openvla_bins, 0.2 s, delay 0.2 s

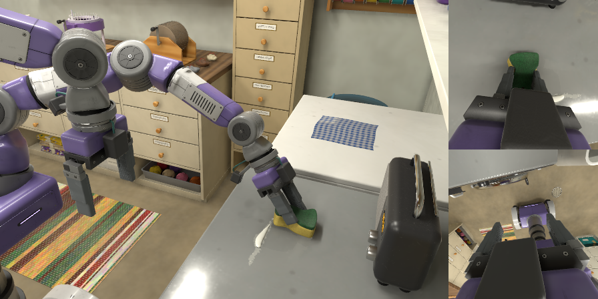R -196 67 591, 0 87 50, -40 46 -80, 94. L 161 145 798, 50 86 6, -56 37 -74, 39. Camera 553, 0 -87 -50

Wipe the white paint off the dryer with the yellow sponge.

128 128 128 128 128 128 255 127 126 131 128 128 128 102
